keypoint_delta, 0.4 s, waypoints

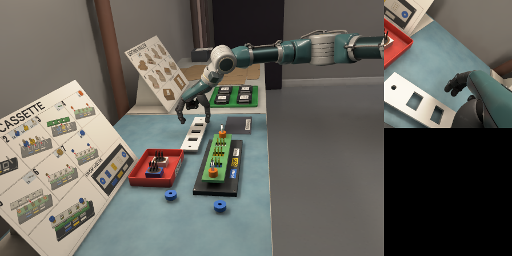R -27 406 955, 0 100 0, -98 0 20, 67, tips 15 6 124, 24 88 125, 6 88 125, -10 40 66, -21 39 60. Base. Camera 1325, -4 42 91, 100 9 0

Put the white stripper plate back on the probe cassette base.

R499542510496501501505501499t500501500i500500500m500500500r500500499l500500500 B500500500
